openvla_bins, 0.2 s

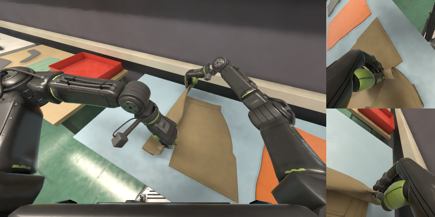R 153 -142 690, -16 58 80, -81 -54 23, 0, tips 16 31 124, 21 46 124, 4 46 125, -12 47 122, -27 48 109. L -9 127 417, -15 51 85, -91 -41 9, 0, tips 16 -57 121, 20 -71 125, 4 -70 125, -13 -65 122, -28 -68 109. Base. Head 0 49. Camera 1376, 0 -66 -75

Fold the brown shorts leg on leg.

129 128 128 128 128 128 0 128 128 128 128 128 128 128 128 128 128 128 128 128 128 128 129 128 128 128 128 128 0 128 128 128 128 128 128 128 128 128 128 128 128 128 128 128 109 89 128 128 128
